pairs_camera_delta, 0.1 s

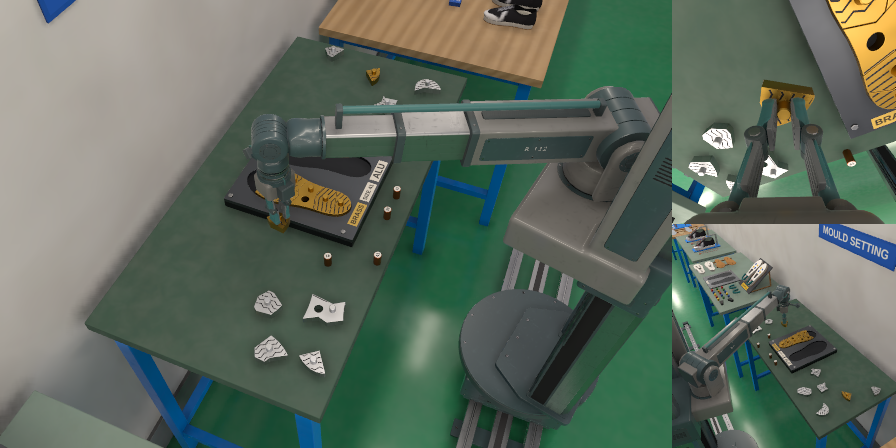R -124 -22 1346, 1 62 79, 77 -51 39, 13. Base. Camera 2009, -1 -61 -79

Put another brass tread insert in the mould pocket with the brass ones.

position x=-14 y=-36 z=+28 rotation rx=-0.2 ry=-17.5 rz=-22.5 grip=-13 | base forward=+0 left=+0 turn_left=+0.0
